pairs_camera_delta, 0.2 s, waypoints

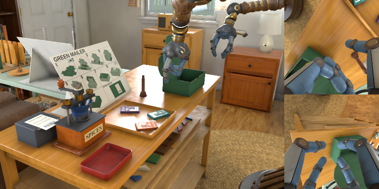R 459 -244 1617, -32 95 -4, -86 -31 -41, 50, tips 0 -35 179, 35 0 179, 0 35 179, -34 0 178. L 151 -90 1331, -8 90 44, -57 32 -76, 104, tips 0 62 179, -25 0 113, 0 -62 179, 14 0 153. Base. Camera 537, 0 -93 -37

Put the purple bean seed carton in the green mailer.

R: position x=+0 y=-1 z=+0 grip=-1 thumb thumb_x=+0 thumb_y=+1 thumb_z=-1 index index_x=+1 index_y=+0 index_z=+0 middle middle_x=+0 middle_y=+0 middle_z=+0 ring ring_x=+0 ring_y=+0 ring_z=+0 | L: position x=-38 y=+15 z=-31 rotation rx=-0.2 ry=+9.2 rz=+3.3 thumb thumb_x=+0 thumb_y=+0 thumb_z=+0 index index_x=+0 index_y=+0 index_z=+0 middle middle_x=+0 middle_y=+0 middle_z=+0 ring ring_x=+2 ring_y=+0 ring_z=-2 | base forward=+0 left=+0 turn_left=+0.0
